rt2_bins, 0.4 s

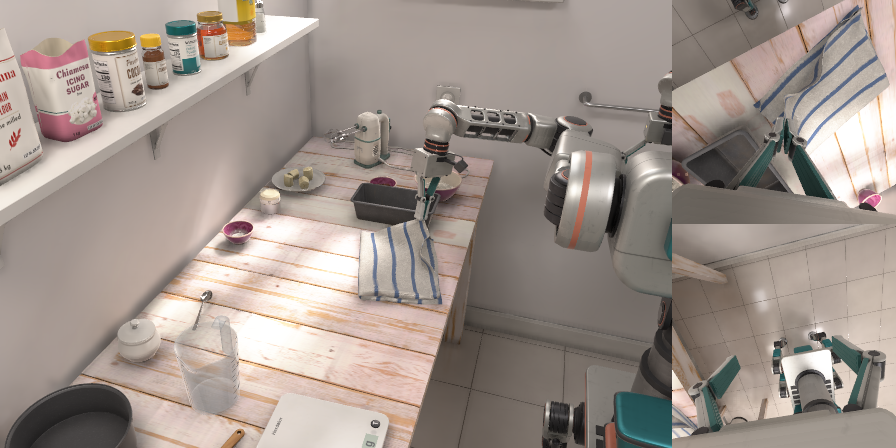R 489 74 996, 0 0 -100, 0 -100 0, 144. L 291 640 904, -16 10 -98, -77 61 19, 2. Camera -1096 384 1720, 80 29 -52, 34 -94 -1

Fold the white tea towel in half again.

0 128 128 128 128 128 128 0 138 117 87 138 136 154 246
